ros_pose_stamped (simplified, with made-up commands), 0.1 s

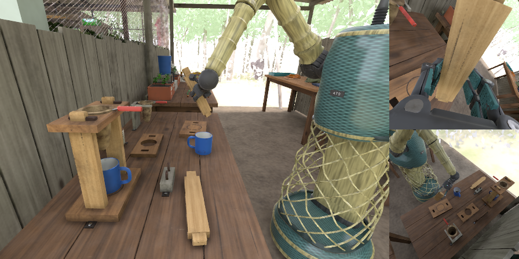R 705 -407 986, -24 -87 -43, -89 2 45, 53. Base. Camera 1170 537 1187, -40 -84 -36, -91 42 2
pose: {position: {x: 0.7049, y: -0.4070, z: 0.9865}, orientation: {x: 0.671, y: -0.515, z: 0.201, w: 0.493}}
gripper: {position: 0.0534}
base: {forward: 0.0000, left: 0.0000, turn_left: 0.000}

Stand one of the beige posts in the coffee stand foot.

pose: {position: {x: 0.6990, y: -0.4307, z: 0.9866}, orientation: {x: 0.614, y: -0.570, z: 0.224, w: 0.498}}
gripper: {position: 0.0438}
base: {forward: -0.0003, left: 0.0000, turn_left: 0.000}
